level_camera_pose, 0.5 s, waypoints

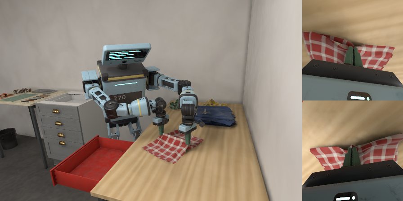R 42 576 1148, 1 100 -1, 72 0 69, 2. L 193 574 1005, 1 100 -1, -72 0 -69, 3. Base. Camera 1448, -1 29 96, 100 5 0
R510644537501600499572500569002 L548643501501600499428500431003 B500500500

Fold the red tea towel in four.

R510637537500600500572500569005 L548636501501600499428500431006
